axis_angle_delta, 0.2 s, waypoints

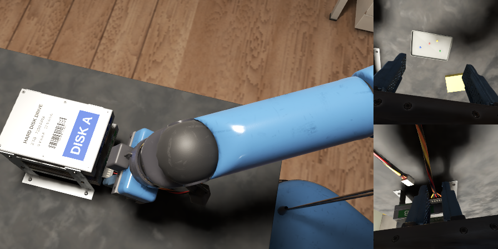R 575 -19 45, 50 -1 -87, 1 100 0, 23. L 558 193 161, 0 0 -100, 0 100 0, 94. Camera 455 125 665, 4 -38 -92, -97 -22 5

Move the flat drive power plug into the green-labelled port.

right position: -0.1 0.0 0.1; rotation: -0.04 0.27 -0.96 0.1; gripper: 0.0
left position: 0.1 -0.1 0.0; rotation: -0.48 -0.65 -0.58 0.1
